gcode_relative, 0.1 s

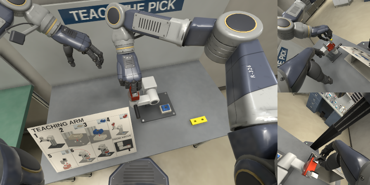R 397 19 378, -1 2 -100, -97 -25 0, 9, tips 15 32 124, 23 57 125, 5 56 125, -10 43 56, -22 42 51. L 462 201 434, 0 0 -100, 0 100 0, 87, tips 15 4 125, 24 -97 126, 6 -98 125, -10 -40 66, -21 -39 60. Base. Head 0 57. Camera 105 2 789, 54 0 -84, 0 -100 0

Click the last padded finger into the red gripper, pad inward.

T1 G91 G1 X0.1 Y0.2 Z-2.0 A-0.2 B0.0 C0.2 S0.0
T2 G91 G1 X0.0 Y0.0 Z0.0 A0.0 B0.0 C0.0 S86.7
